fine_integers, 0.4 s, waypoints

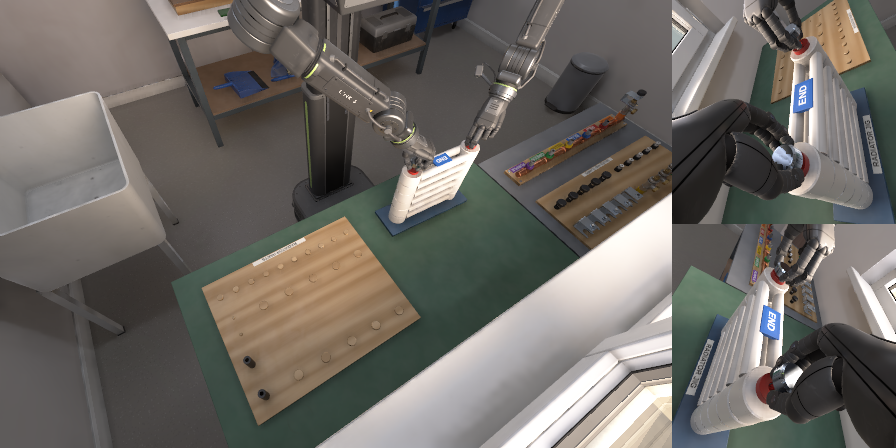R 498 -107 1031, 0 0 -100, 41 91 0, 8, tips 12 29 103, 20 51 105, 5 48 104, -9 35 48, -18 34 43. L 500 96 1032, -1 0 -100, -48 88 0, 23, tips 14 -26 104, 20 -61 105, 5 -62 105, -8 -34 50, -18 -33 45. Base. Camera 885 -584 1642, -46 29 -84, 51 86 2
49845,-10671,103119,-6569,-30701,58,806,1222,2888,10322,1973,5107,10477,520,4800,10408,-860,3457,4755,-1793,3406,4331,49978,9637,103229,7809,-30356,22,2250,1354,-2644,10389,1992,-6070,10454,526,-6239,10523,-784,-3383,5011,-1754,-3328,4531,0,0,0

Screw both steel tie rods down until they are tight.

49688,-10493,103218,-11980,-29020,83,0,1463,4226,9862,1832,4318,10251,513,4629,10335,-888,3480,4738,-1757,3365,4333,50023,9741,103397,2117,-31350,-32,807,1487,-4249,9827,1881,-5663,10456,534,-5109,10157,-883,-3481,4778,-1762,-3429,4298,-4,16,0
